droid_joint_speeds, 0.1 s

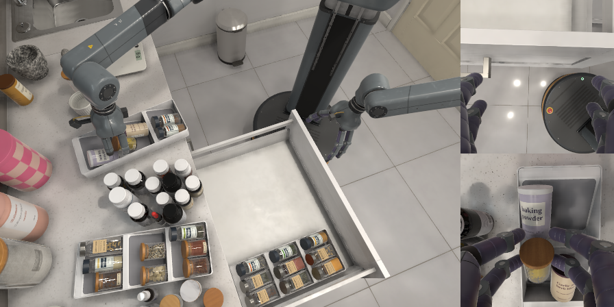R joints 63 38 -39 33 -135 76 -65, 810 -532 993, 19 -15 -97, -61 -79 0, 32, tips 22 -25 176, 22 26 175, -22 28 176, -22 -30 176. L joints 71 59 -114 121 -134 45 -55, 399 99 844, 24 -24 -94, -70 -71 0, 151, tips 22 88 176, 22 -88 176, -22 -88 176, -22 88 176. Torso joints 787. Camera 1009 -23 1755, -39 -18 -90, -42 91 0

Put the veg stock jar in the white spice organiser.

[0.02, -0.07, -0.01, -0.14, -0.02, -0.08, -0.03, 0.79, 0.000, 0.000, 0.000, 0.000, 0.000, 0.000, 0.000, 0.000, 0.000, 0.000, 0.000, 0.000, 0.00, 0.00, 0.00, 0.00, 0.00, 0.00, 0.00, 0.00, 0.000, 0.000, 0.000, 0.000, 0.000, 0.000, 0.000, 0.000, 0.000, 0.000, 0.000, 0.000, 0.000]
